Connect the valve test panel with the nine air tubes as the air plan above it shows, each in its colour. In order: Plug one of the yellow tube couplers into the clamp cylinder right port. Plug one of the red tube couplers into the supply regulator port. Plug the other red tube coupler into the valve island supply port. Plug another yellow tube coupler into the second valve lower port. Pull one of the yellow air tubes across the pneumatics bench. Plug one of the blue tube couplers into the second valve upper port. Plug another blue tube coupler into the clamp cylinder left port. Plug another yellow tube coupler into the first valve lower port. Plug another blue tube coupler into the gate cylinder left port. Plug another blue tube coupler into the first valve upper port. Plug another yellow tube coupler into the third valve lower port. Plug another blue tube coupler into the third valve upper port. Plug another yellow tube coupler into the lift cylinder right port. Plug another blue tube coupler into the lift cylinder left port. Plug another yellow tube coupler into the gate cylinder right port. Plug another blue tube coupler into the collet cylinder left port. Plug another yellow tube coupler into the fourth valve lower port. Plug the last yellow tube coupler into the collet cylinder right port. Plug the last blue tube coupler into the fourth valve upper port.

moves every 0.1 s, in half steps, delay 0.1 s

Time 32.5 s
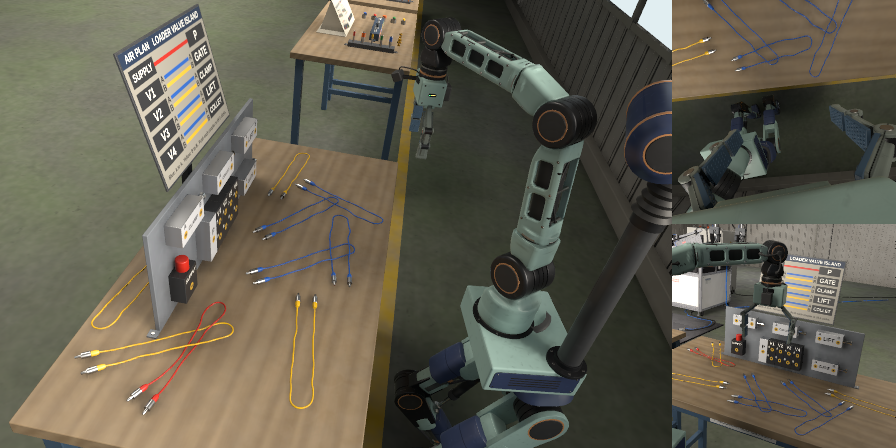C536 R569651549500600500499500600138e623597481

hold
B504503497
B515509489
B528516479
B540523471
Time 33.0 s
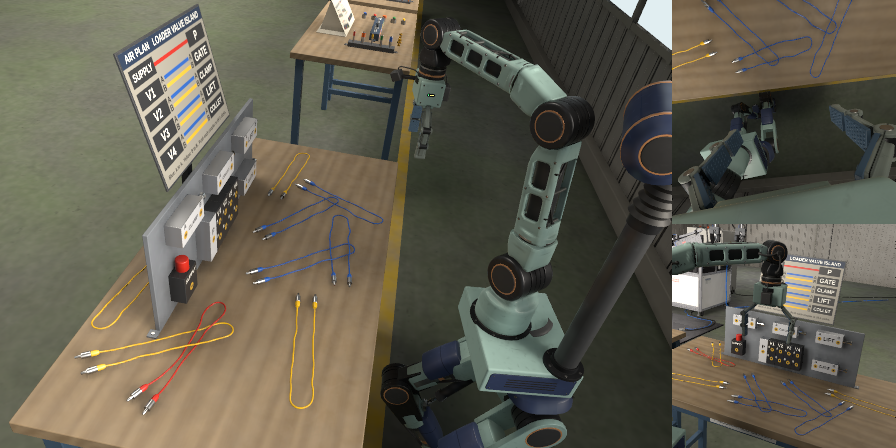C536 R567651548499600500501500600138e620597480

B545526467
B545526466
B540523470
B531518477
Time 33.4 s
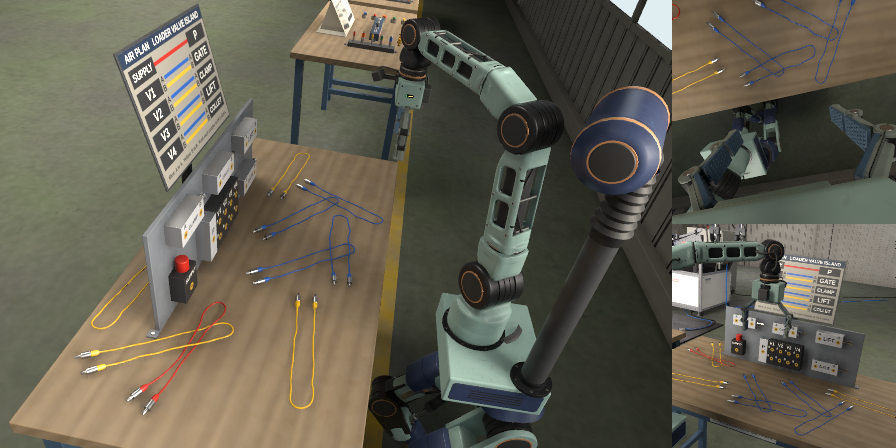C536 R555651544500600500511500599138e603597471

B516509488
hold
hold
hold
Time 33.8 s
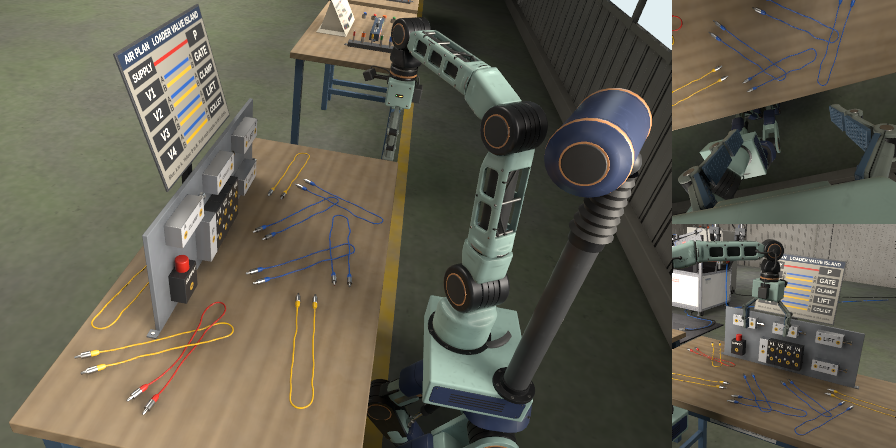C536 R551651543500600500515500599138e594597468

hold
hold
hold
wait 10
Re493500496
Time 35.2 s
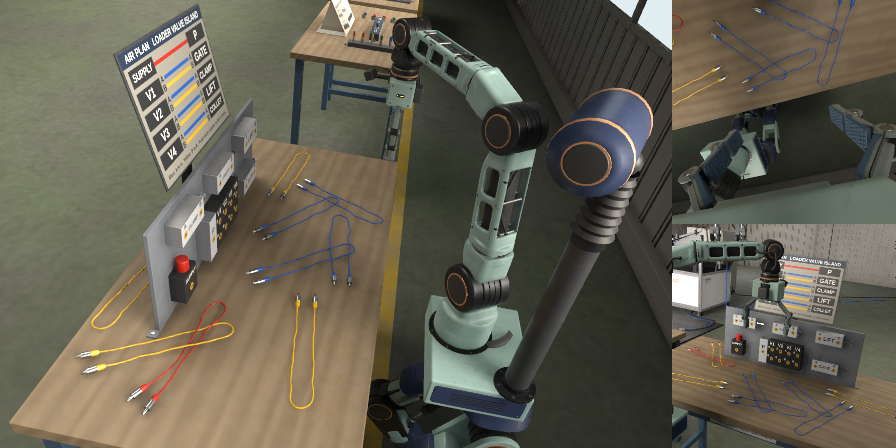C536 R551651543500600500514500599138e594597468

hold
hold
R500500500
Re493500496
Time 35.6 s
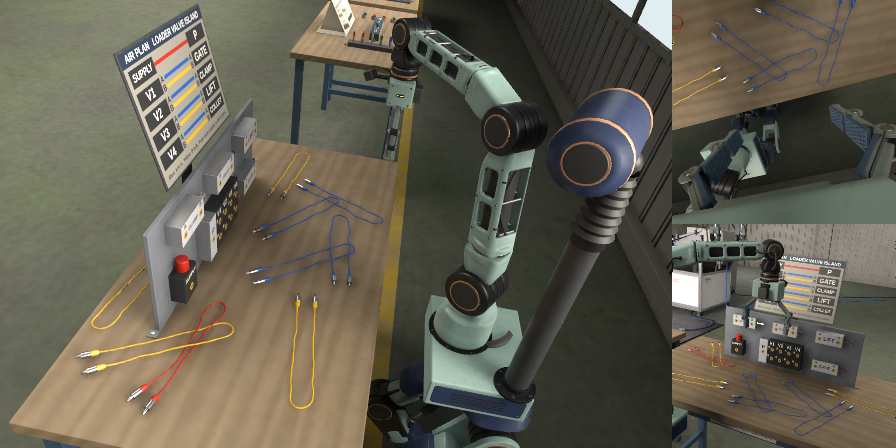C536 R551651543500600500514500599138e594597468

hold
hold
R482510474501498503460
R464524449502496505460e555498491
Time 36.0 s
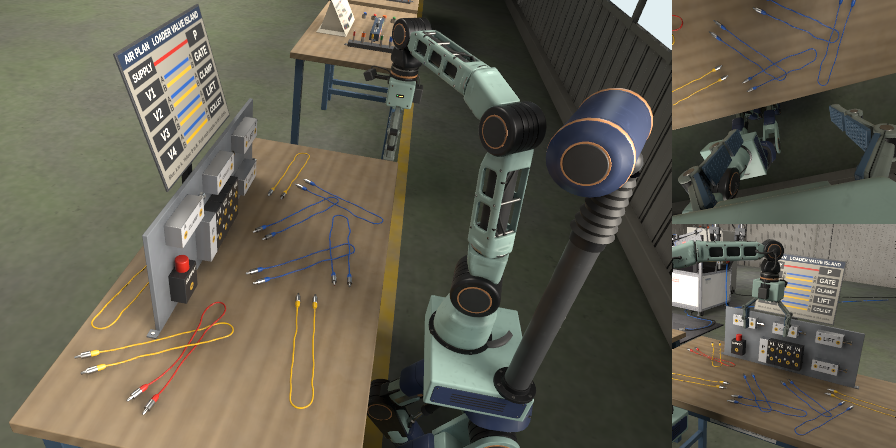C536 R550651542500600500514500599138e593597467

R447532424502494505460e574500497
R431542404501492507460e578502503
R428544401502490508460
R430540401504490509460
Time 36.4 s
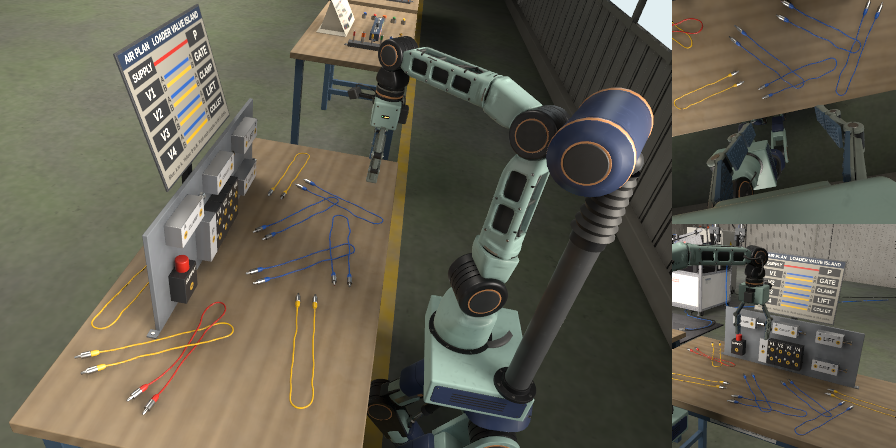C536 R538658525495600502510499600096e606597466

R427542400502490510460
R428540401502490510460e514504508
R428542398502490510473
R429540399499490511500
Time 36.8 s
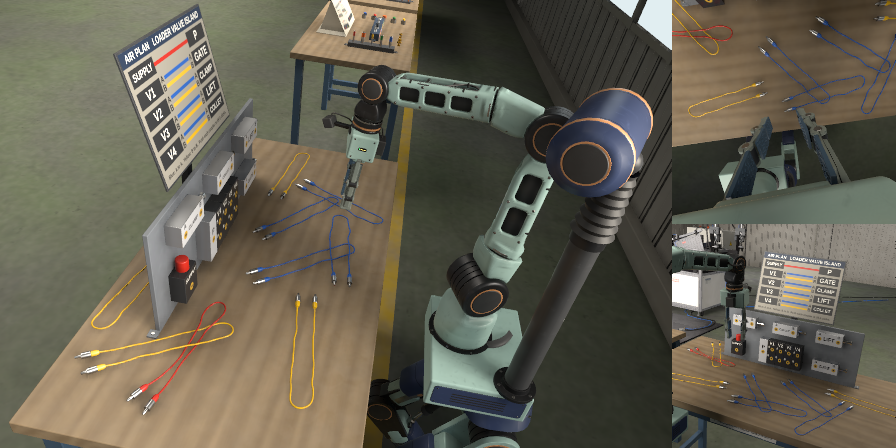C536 R523668503489599504502496600038e612598467

R428542401499490511500
R427542402501492512500
R429542399501492512500
R429542399502490510500
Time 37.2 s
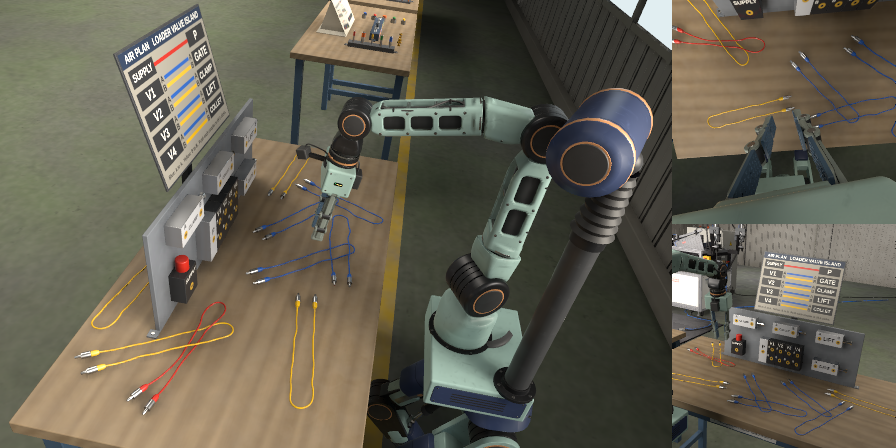C536 R508677482481598504496496600033e608597466

R428540401500490509500
R428542401499490511500
R427542402499490511500
R427542400499490511500
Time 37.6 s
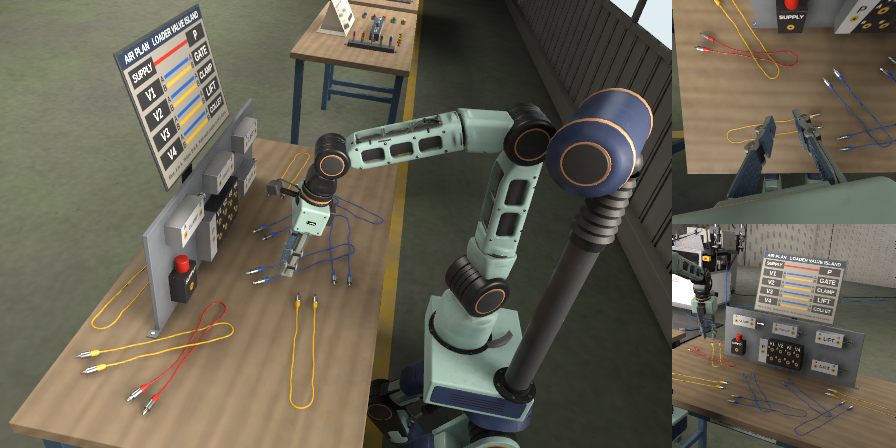C536 R493686460475597503490494599033e597597461

R425542399501490512500
R426542401501490512500
R418540404499490511500
R410540413499490511500
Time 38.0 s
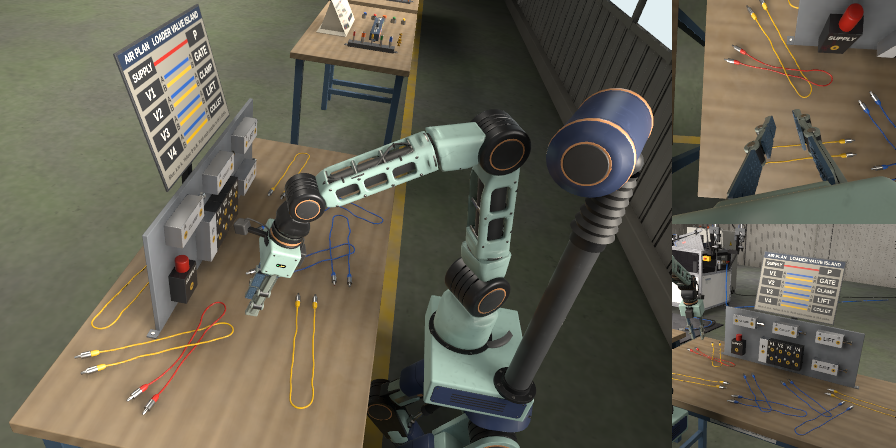C536 R477695438468595502483493598033e582598454

R398536432499490511500
R386530450499490511500e413538456
R376524473499490511500
R372518488498488512500
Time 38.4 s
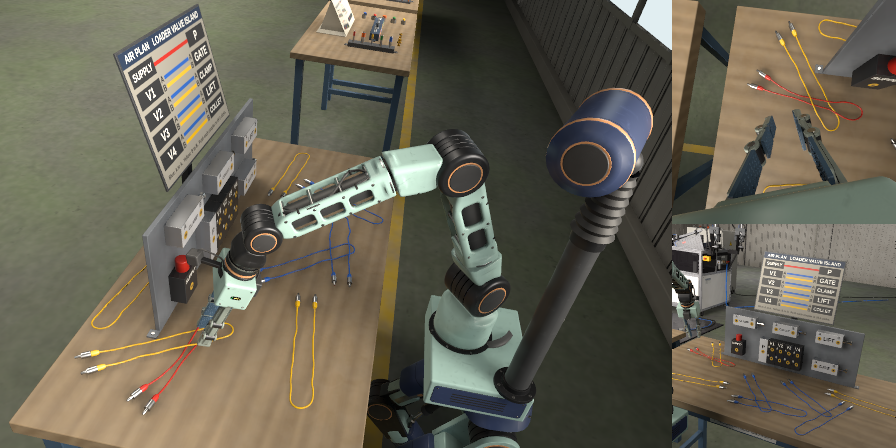C536 R454703424462593499477491597033e564605443

R368514504498490512500
R366512512498490512500
R367516511499490511500
R372522511499490511500
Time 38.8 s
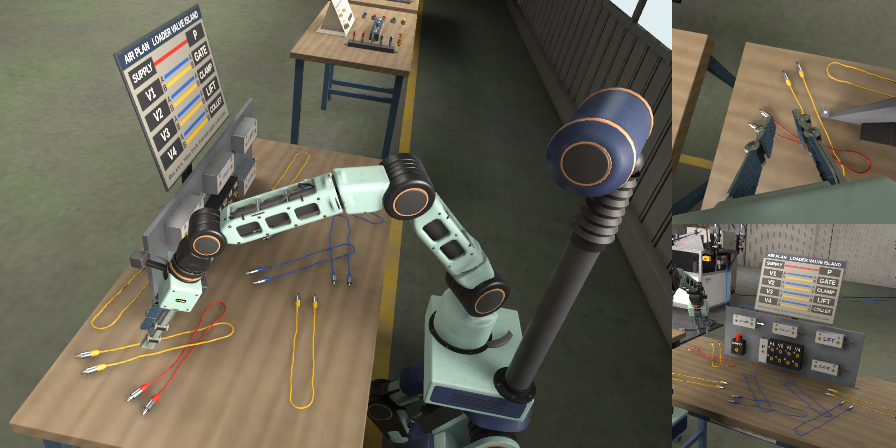C536 R426706424456590495470490595033e544618441

R384540513498490512500
R403558512498490512500
R439568508
R475568505499496506500
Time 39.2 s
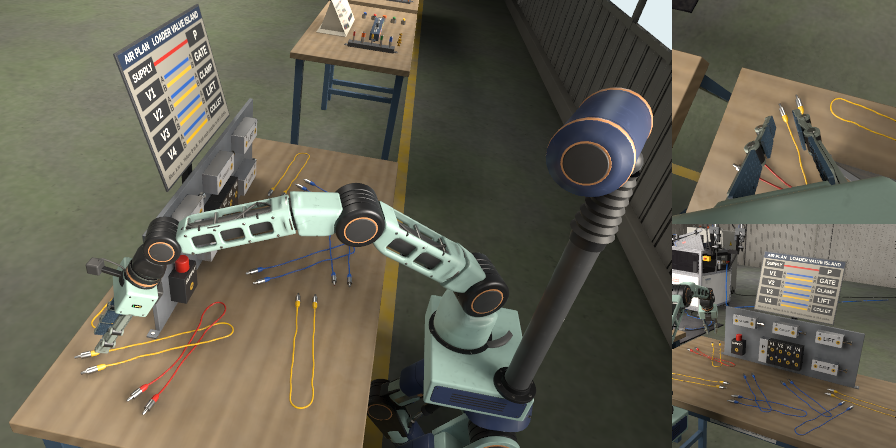C536 R404716425451587492464489593033e525637444

R493540505
R497514505
hold
hold
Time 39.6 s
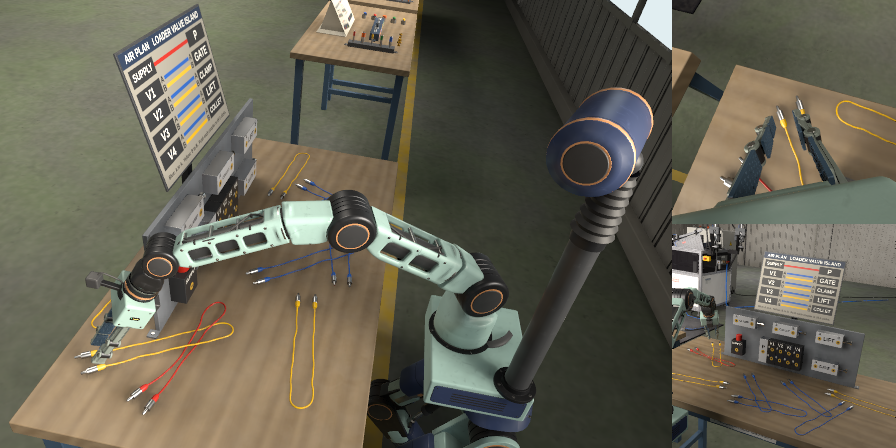C536 R402723426450586491463489592033e522641444

R496522498500492500492
R493544496498482499500
R493550496498484499500
R496538498499488502500
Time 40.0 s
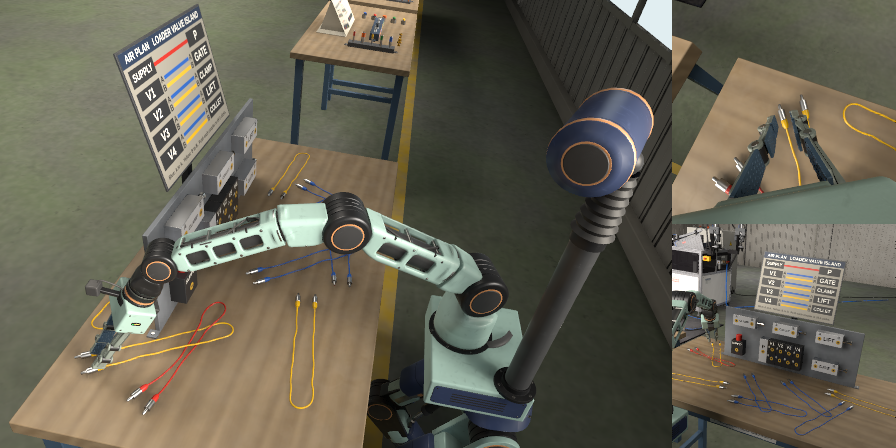C536 R401729425451586486456489589025e520644446

R499528497
R499522502
R500512500
hold
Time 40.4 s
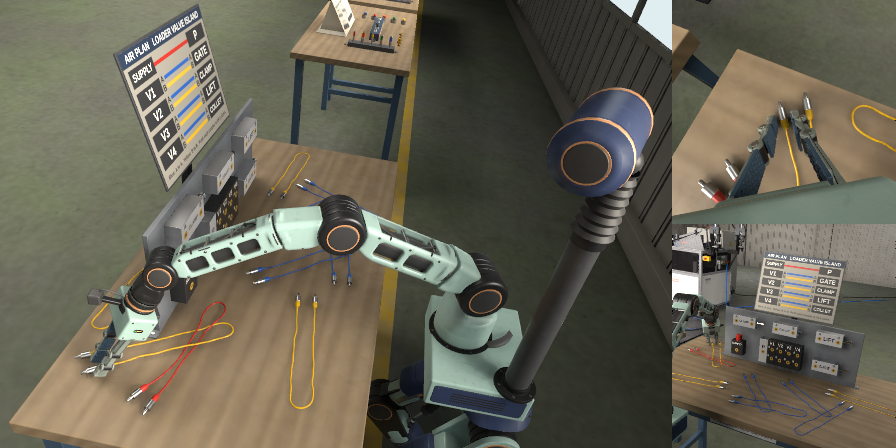C536 R401734425451585484453489588025e519647448

hold
R501504498
R501502498501500498475
hold
R500502500500500500500
hold
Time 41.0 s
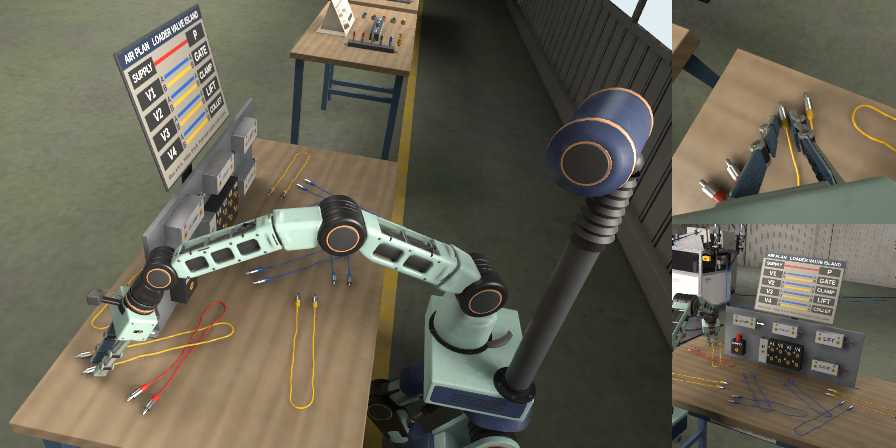C536 R401734425451586484453489587016e518647448

hold
hold
hold
hold
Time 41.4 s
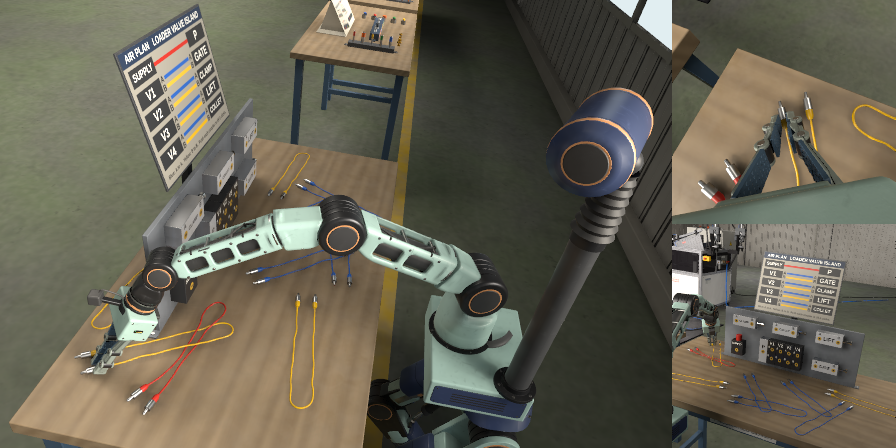C536 R401734425451586484453489588011e518647448

R503468499
R507436499500502500500
R533416497498508499500
R561418492498512499500
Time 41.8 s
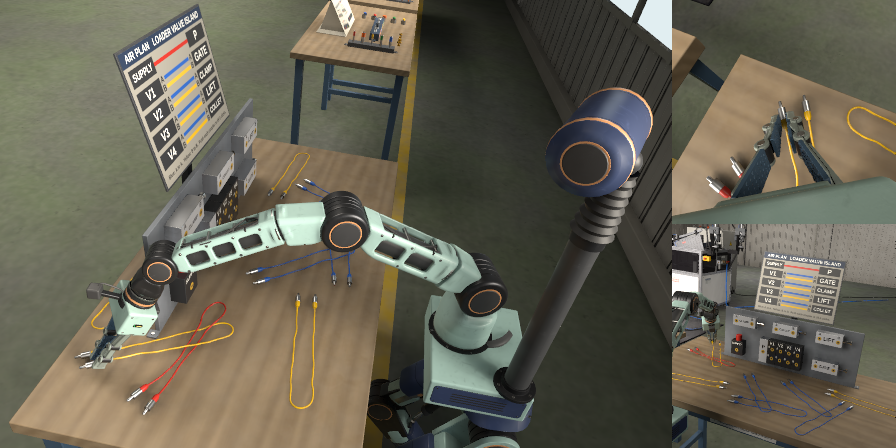C536 R402728425451585484453489588011e520644448

R590430489497514501500
R608448489498516499500
R617464490497516496500
R619470489497514496500
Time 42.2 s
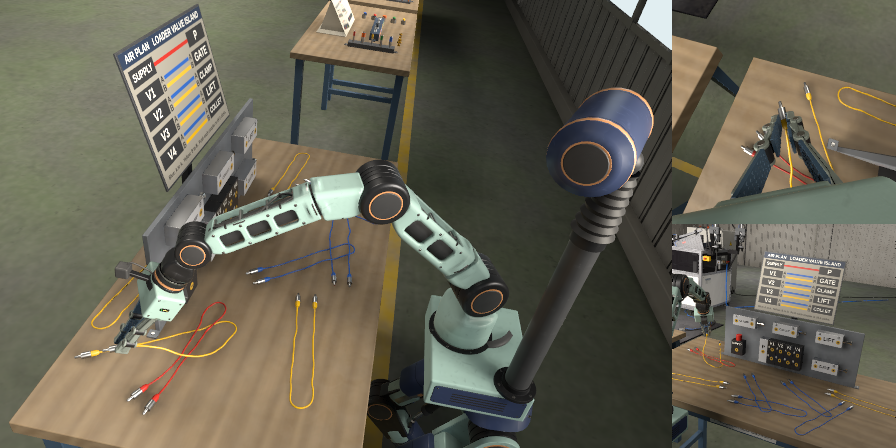C536 R420713423448584487463491592011e537622446

R620474492497514496500
R617472492499516497500
R615464505499516497500
R608454523497516496500
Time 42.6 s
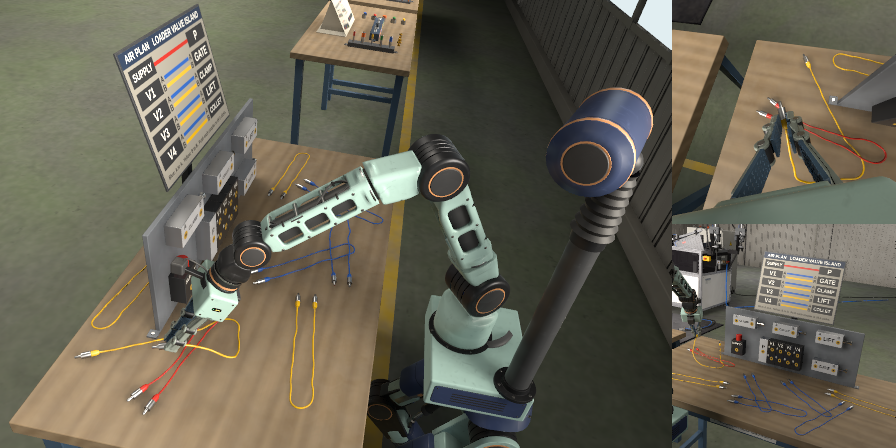C536 R446706421447584491473493596011e559607444

R591446551497516496500
R568438573500514496500
R545434590500514496500
R527432603497516496500
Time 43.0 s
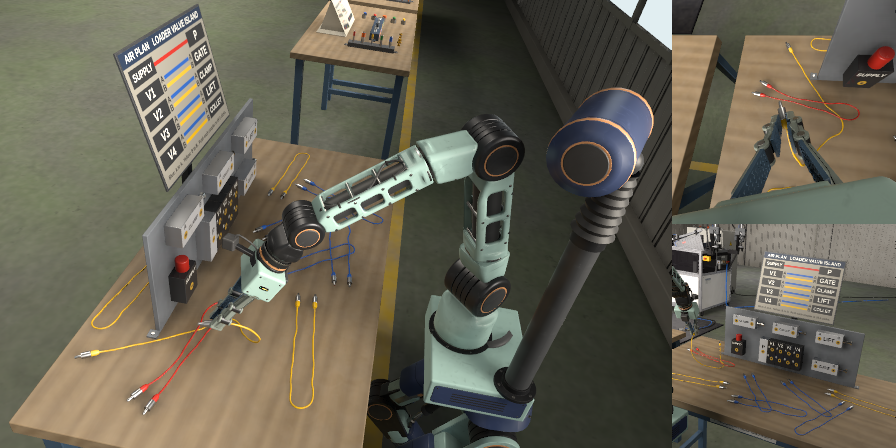C536 R465694430447585495484495599011e581599451

R517434604497516496500
R513432607498516499500
R513436607500516500500
R510442609499516497500
